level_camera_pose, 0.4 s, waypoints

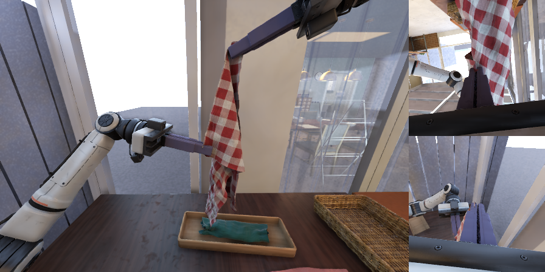R 69 -88 340, -83 39 40, 44 0 90, 2. L 9 136 323, 97 20 -12, 12 1 99, 2. Base. Head 0 17. Camera 574, 0 30 95, 100 0 0
R517478335417539540544500590002 L502534331597520488512501599002 B500500500 E500500

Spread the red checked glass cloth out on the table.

R517478335417539540544500590000 L502534331597520488512501599000 B493500500 E500501
